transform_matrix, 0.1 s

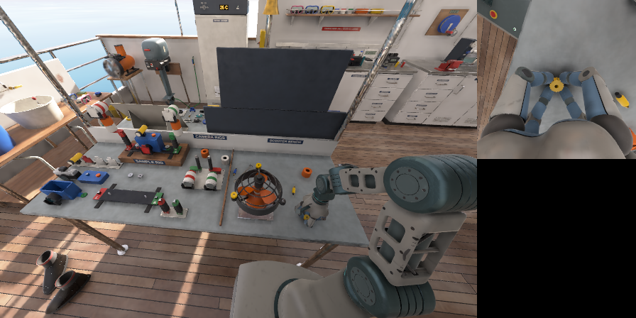R 401 -86 18, 0 0 -100, 98 -19 0, 23, tips 0 -21 157, 21 0 157, 0 21 157, -21 0 157. Base. Head 9 45. Camera 20 176 734, 70 11 -71, 16 -99 0
matrix: 0.185 0.983 0.001 0.401 0.983 -0.185 0.001 -0.086 0.002 0.000 -1.000 0.018; gripper: 0.023; thumb: 0.000 -0.021 0.157; index: 0.021 0.000 0.157; middle: 0.000 0.021 0.157; ring: -0.021 0.000 0.157
base: 0.000 0.000 0.000
head: 0.162 0.785

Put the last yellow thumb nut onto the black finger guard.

matrix: 0.185 0.983 0.001 0.401 0.983 -0.185 0.001 -0.086 0.002 0.001 -1.000 0.031; gripper: 0.008; thumb: 0.000 -0.013 0.153; index: 0.007 0.000 0.150; middle: 0.000 0.006 0.150; ring: -0.007 0.000 0.150
